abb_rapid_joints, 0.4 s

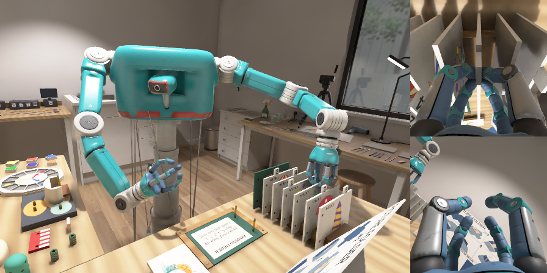R joints 46 10 -95 41 -121 -85 -92, 465 13 184, 32 70 64, 84 -52 14, 29, tips 0 -22 123, 21 0 123, 0 21 123, -21 0 123. L joints 41 65 -44 74 80 -72 -99, 513 479 133, 15 -10 -98, 36 93 -4, 5, tips 0 9 120, 9 0 120, 0 -9 120, -10 0 120. Torso joints 558. Base. Camera 1086 -29 477, -94 20 -29, 19 98 5
T_ROB_R: MoveAbsJ [46.3,9.6,-95.2,41.3,-120.6,-84.9,-91.8], vmax, fine, tool0;
T_ROB_R: g_MoveTo 29.5;
T_ROB_R: Set_thumb [0.0,-21.6,123.0];
T_ROB_R: Set_index [21.3,0.0,123.1];
T_ROB_R: Set_middle [0.0,21.3,123.1];
T_ROB_R: Set_ring [-21.3,0.0,123.1];
T_ROB_L: MoveAbsJ [40.6,64.6,-44.1,73.7,79.6,-72.1,-99.3], vmax, fine, tool0;
T_ROB_L: g_MoveTo 4.8;
T_ROB_L: Set_thumb [0.0,9.1,120.4];
T_ROB_L: Set_index [9.2,0.0,120.1];
T_ROB_L: Set_middle [0.0,-9.1,120.2];
T_ROB_L: Set_ring [-9.9,0.0,120.3];
Set_torso [557.9];
Set_base [0.0,0.0,0.0];

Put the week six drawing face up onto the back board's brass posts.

T_ROB_R: MoveAbsJ [46.3,9.7,-95.2,41.4,-120.6,-84.9,-91.9], vmax, fine, tool0;
T_ROB_R: g_MoveTo 29.6;
T_ROB_R: Set_thumb [0.0,-21.4,123.0];
T_ROB_R: Set_index [21.6,0.0,123.2];
T_ROB_R: Set_middle [0.0,21.6,123.2];
T_ROB_R: Set_ring [-21.6,0.0,123.2];
T_ROB_L: MoveAbsJ [41.6,67.2,-42.9,77.1,80.9,-75.0,-97.6], vmax, fine, tool0;
T_ROB_L: g_MoveTo 0.0;
T_ROB_L: Set_thumb [0.0,-5.6,110.6];
T_ROB_L: Set_index [-13.5,0.0,103.5];
T_ROB_L: Set_middle [0.0,13.6,103.5];
T_ROB_L: Set_ring [12.8,0.0,103.7];
